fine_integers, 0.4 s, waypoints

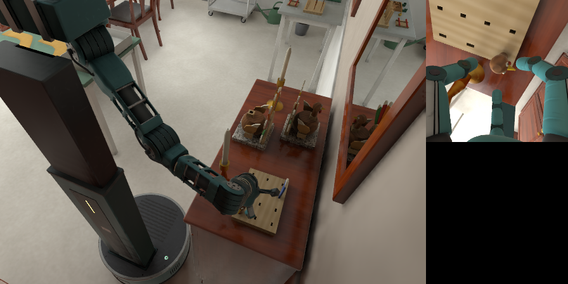R 5 -523 116, 24 1 -97, -94 25 -23, 67, tips 0 -42 153, 37 21 152, -36 21 153. Base. Camera -431 -580 899, 61 23 -76, 39 -92 3
486,-52344,11599,-17992,23197,-2117,6720,0,-4202,15254,3652,2109,15215,-3594,2075,15259,0,0,0

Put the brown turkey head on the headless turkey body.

193,-52396,11183,-18023,23272,-2161,6742,0,-4257,15246,3682,2075,15209,-3529,2071,15250,23,0,2
